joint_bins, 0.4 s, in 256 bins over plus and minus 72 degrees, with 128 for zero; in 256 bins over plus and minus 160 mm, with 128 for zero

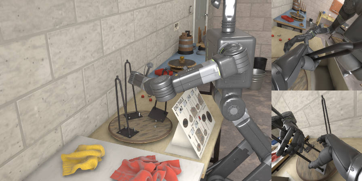R joints -37 25 6 132 71 -26 14, 303 -169 181, 31 83 -47, 95 -25 19, 92, tips 15 -7 124, 21 101 125, 4 100 125, -12 101 122, -28 100 105. L joints 71 8 -90 74 136 -83 -23, 263 -77 242, -82 23 -53, 24 97 4, 0, tips 13 -43 121, 21 -46 124, 4 -45 125, -12 -56 120, -26 -88 109. Torso joints 331. Base. Camera 381 1360 818, 5 -93 -37, -100 -4 -4

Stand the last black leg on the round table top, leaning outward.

136 118 118 123 114 126 130 245 128 128 128 128 128 128 128 128 128 128 128 128 128 128 128 128 128 128 128 128 128 128 0 128 128 128 128 128 128 128 128 128 128 128 128 128 128 128 128 128 128 128
